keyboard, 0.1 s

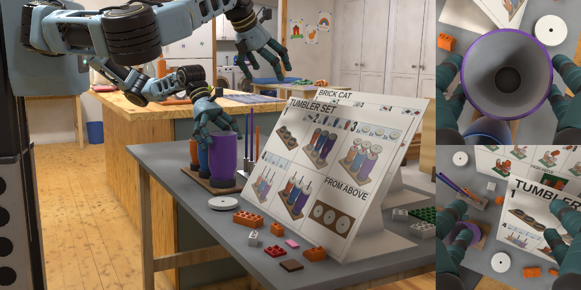R 124 48 1112, 42 80 43, 71 0 -71, 84, tips 19 -50 131, 19 51 131, -19 50 131, -19 -50 131. L 6 247 1198, 39 80 -46, -77 1 -64, 90, tips 19 53 131, 19 -54 131, -19 -53 131, -19 51 131. Base. Camera 386, 0 21 98, 100 1 0

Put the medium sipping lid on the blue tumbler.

L> a2 r13 w2 z5 index 0 1 0 ring 0 -1 0
